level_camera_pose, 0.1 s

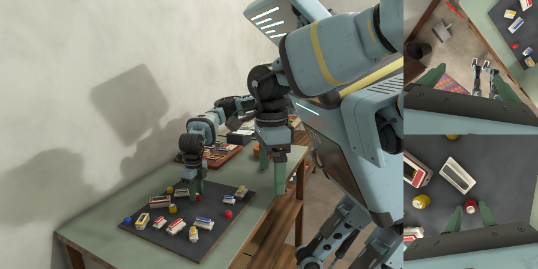R -63 506 857, 0 100 0, 55 0 83, 38. L 132 271 517, 0 100 0, -2 0 100, 110. Base. Camera 539, -3 30 95, 100 9 0
R484626464500600500555500583038 L533568379500600500498500600110 B500500500

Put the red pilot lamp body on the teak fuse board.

R484627464500600500555500583000
